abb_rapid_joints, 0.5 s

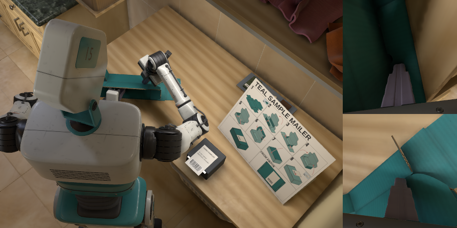R joints 36 22 -35 95 42 -92 85, 527 -117 47, 24 25 -94, -69 -64 -34, 0. L joints 47 18 -97 106 -13 -82 3, 479 -14 32, 84 -13 -53, -52 8 -85, 0. Torso joints 395. Base. Camera -417 -262 1430, 49 1 -87, 6 -100 2
T_ROB_R: MoveAbsJ [36.0,21.6,-35.4,94.8,42.0,-92.0,85.5], vmax, fine, tool0;
T_ROB_R: g_MoveTo 0.0;
T_ROB_L: MoveAbsJ [47.4,17.9,-97.5,106.3,-13.4,-82.5,2.7], vmax, fine, tool0;
T_ROB_L: g_MoveTo 0.0;
Set_torso [395.4];
Set_base [0.0,0.0,0.0];

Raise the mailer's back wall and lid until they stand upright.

T_ROB_R: MoveAbsJ [35.1,20.7,-36.4,92.6,42.1,-90.7,85.0], vmax, fine, tool0;
T_ROB_R: g_MoveTo 0.3;
T_ROB_L: MoveAbsJ [47.6,18.0,-97.0,106.0,-10.8,-81.4,1.8], vmax, fine, tool0;
T_ROB_L: g_MoveTo 0.3;
Set_torso [394.0];
Set_base [0.2,-0.2,0.0];
